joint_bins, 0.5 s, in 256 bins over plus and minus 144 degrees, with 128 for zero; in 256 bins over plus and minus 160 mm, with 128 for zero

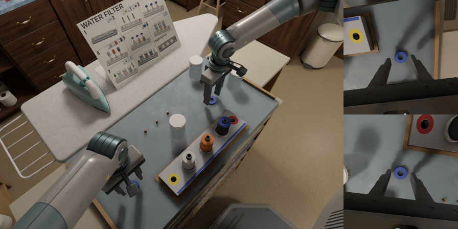R joints 99 37 -116 105 -88 68 -113, 590 -198 41, 0 0 -100, 1 100 0, 58. L joints 101 48 -116 115 -91 71 -115, 546 261 56, 0 0 -100, 0 100 0, 58. Torso joints 743. Base. Camera 304 285 738, 41 -37 -83, -70 -71 -3

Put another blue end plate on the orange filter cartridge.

127 128 128 128 127 128 128 115 128 128 128 128 128 128 128 116 128 128 128 128
